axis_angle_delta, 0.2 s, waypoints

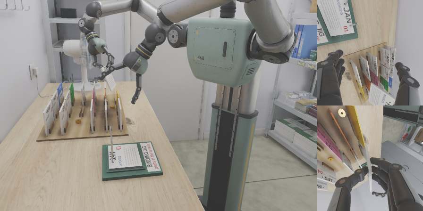R 405 -391 244, -6 64 -77, -72 51 48, 1, tips 0 -12 144, 23 8 146, 0 7 146, -23 7 146. L 520 -129 225, 45 -34 -83, 59 -58 56, 126, tips 0 72 145, 23 -71 147, 0 -71 147, -23 -71 147. Base. Camera 1026 614 485, -65 -68 -34, -73 68 3

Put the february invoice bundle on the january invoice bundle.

right position: 4.5 4.0 0.5; rotation: 0.82 0.53 -0.20 7.3; gripper: 0.0; thumb: 0.0 0.9 -0.4; index: 0.0 -0.4 -0.1; middle: 0.0 -0.5 -0.2; ring: 0.0 -0.4 -0.2
left position: -1.6 -5.0 1.9; rotation: -0.55 -0.76 -0.35 12.9; gripper: 12.5; thumb: 0.0 0.0 0.0; index: 0.0 0.0 0.0; middle: 0.0 0.0 0.0; ring: 0.0 0.1 0.0
base: 0.0 0.0 0.0
